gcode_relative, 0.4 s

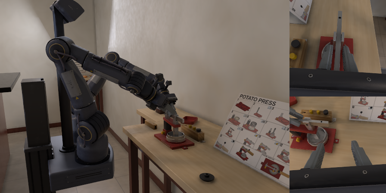R 387 -269 218, 75 16 -64, 21 -98 -1, 54. L 501 -105 148, 0 -77 -64, -100 1 -1, 19. Base. Camera -130 -1226 500, 38 90 -20, 92 -39 -2

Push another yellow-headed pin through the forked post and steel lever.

T2 G91 G1 X-0.3 Y8.6 Z11.4 A0.0 B0.0 C0.0 S21.9
